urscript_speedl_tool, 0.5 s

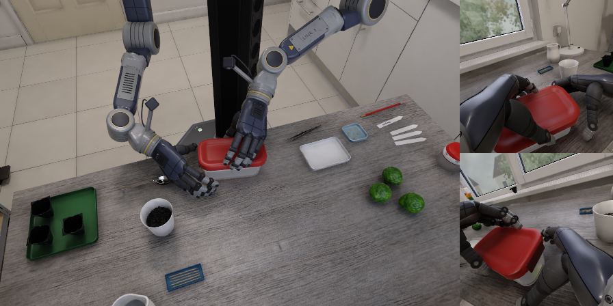R -63 619 427, 80 56 21, 32 -11 -94, 96, tips 15 -21 118, 21 115 119, 4 115 120, -12 116 116, -28 113 96. L -7 571 442, -49 83 -27, -6 28 96, 89, tips 16 8 124, 21 -93 126, 4 -100 126, -12 -99 122, -27 -99 105. Camera 649, -1 80 60, 100 1 0

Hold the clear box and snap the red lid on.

speedl(in_tool([0.009, 0.004, 0.018, 0.00, 0.00, 0.00]), a=5) # right
rq_move(0) # right
set_thumb([0.000, 0.000, 0.000]) # right
set_index([0.000, 0.000, 0.000]) # right
set_middle([0.000, 0.000, 0.000]) # right
set_ring([0.000, 0.000, 0.000]) # right
set_little([0.000, 0.000, 0.000]) # right
speedl(in_tool([-0.007, -0.010, 0.009, -0.17, 0.01, -0.10]), a=5) # left
rq_move(57) # left
set_thumb([0.000, 0.000, 0.000]) # left
set_index([0.000, 0.000, 0.000]) # left
set_middle([0.000, 0.000, 0.000]) # left
set_ring([0.000, 0.000, 0.000]) # left
set_little([0.000, 0.000, 0.000]) # left
